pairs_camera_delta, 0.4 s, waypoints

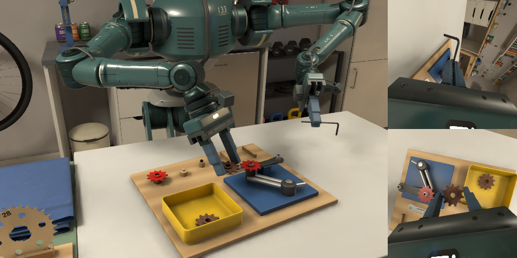R 73 76 743, 41 91 8, -60 33 -73, 50. L 312 -21 882, -8 80 -59, -5 -59 -80, 3. Base. Camera 1271, -1 -91 -41

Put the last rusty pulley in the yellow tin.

R: position x=-64 y=+27 z=-36 rotation rx=+0.3 ry=+14.2 rz=+6.7 grip=-9 | L: position x=+0 y=+0 z=+0 rotation rx=-0.2 ry=+0.2 rz=+0.1 grip=-3 | base forward=+0 left=+0 turn_left=+0.0
